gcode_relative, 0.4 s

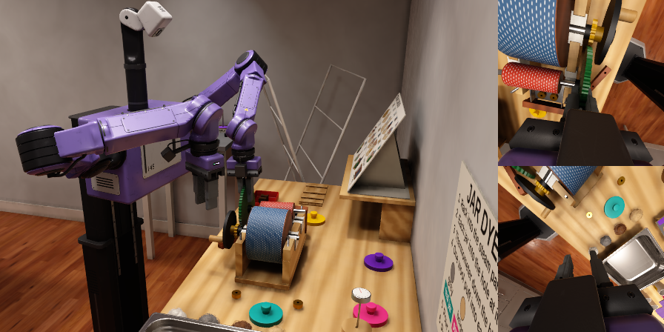R 430 -232 271, 0 1 -100, 91 -41 0, 34. L 402 42 174, 7 1 -100, -98 -19 -7, 12. Base. Camera 960 -1078 695, -42 85 -32, 90 44 0

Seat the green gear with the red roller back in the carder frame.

T2 G91 G1 X1.7 Y0.6 Z-8.0 A-0.5 B3.0 C0.0 S0.0
